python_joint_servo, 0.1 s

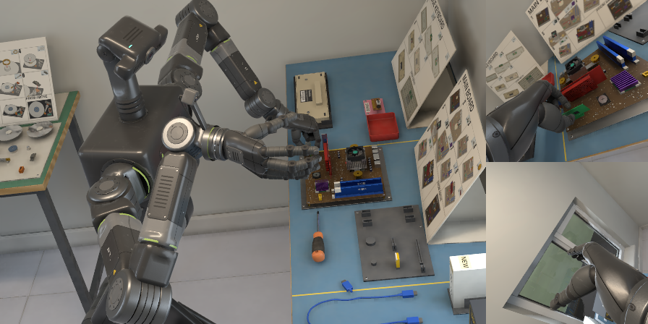R joints 94 61 -43 129 -140 90 -33, 455 -266 652, 87 49 1, 49 -87 -5, 96, tips 15 -12 123, 21 106 124, 4 106 125, -13 107 122, -28 104 102. L joints 41 103 -93 125 -8 -35 109, 273 480 63, 10 5 -99, -95 -30 -11, 5, tips 15 -32 124, 16 -61 126, 6 -43 69, -10 -40 62, -22 -39 57. Torso joints 351. Base. Camera 751 -1354 1435, -29 76 -59, 96 24 -16
right.servo_j([1.634, 1.070, -0.746, 2.251, -2.445, 1.567, -0.574])
right.gripper.move(0.096)
right.move_thumb(0.015, -0.012, 0.123)
right.move_index(0.021, 0.106, 0.124)
right.move_middle(0.004, 0.106, 0.125)
right.move_ring(-0.013, 0.107, 0.122)
right.move_little(-0.028, 0.104, 0.102)
left.servo_j([0.717, 1.805, -1.630, 2.183, -0.142, -0.602, 1.908])
left.gripper.move(0.005)
left.move_thumb(0.015, -0.032, 0.124)
left.move_index(0.016, -0.061, 0.126)
left.move_middle(0.006, -0.043, 0.069)
left.move_ring(-0.010, -0.040, 0.062)
left.move_little(-0.022, -0.039, 0.057)
torso.move(0.351)
base.move(0.000, 0.000, 0.000)

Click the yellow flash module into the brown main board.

left.servo_j([0.714, 1.821, -1.612, 2.195, -0.116, -0.597, 1.887])
left.gripper.move(0.004)
left.move_thumb(0.015, -0.033, 0.124)
left.move_middle(0.006, -0.043, 0.072)
left.move_ring(-0.010, -0.041, 0.065)
left.move_little(-0.022, -0.039, 0.059)
